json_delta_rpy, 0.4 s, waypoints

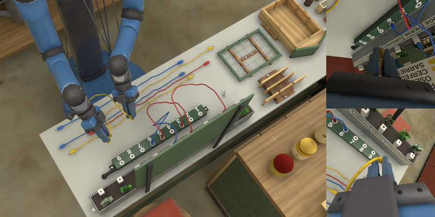R 555 -221 219, 65 14 -74, 64 -62 45, 12. L 512 -83 176, 64 -15 -75, 62 68 40, 12. Base. Camera 997 -348 1620, -28 25 -93, 56 83 6

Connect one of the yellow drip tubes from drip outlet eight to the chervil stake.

{"right": {"position": {"x": 101.3, "y": 32.9, "z": 10.0}, "rotation": {"roll": 17.4, "pitch": 10.0, "yaw": -12.7}, "grip": 0.00}, "left": {"position": {"x": 73.6, "y": -56.4, "z": -39.9}, "rotation": {"roll": -14.7, "pitch": 7.9, "yaw": 10.5}, "grip": 0.01}, "base": {"forward": -0.1, "left": 0.0, "turn_left": 0.0}}
